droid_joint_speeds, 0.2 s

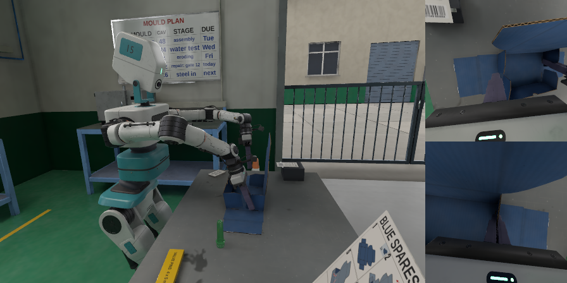R joints 100 25 -122 90 -102 54 -107, 578 -135 24, 36 -1 -93, -2 -100 0, 2. L joints 88 40 -90 84 -83 71 -133, 560 149 102, 13 -31 -94, 6 -95 32, 0. Torso joints 316. Base. Camera 610 -1092 544, -19 95 -23, 98 19 -4

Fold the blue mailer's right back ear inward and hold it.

[0.00, 0.00, 0.00, 0.01, 0.00, 0.00, 0.00, 1.00, 0.13, 0.14, -0.13, -0.21, -0.09, 0.50, -0.11, 1.00, 0.000, 0.000, 0.000, 0.00]
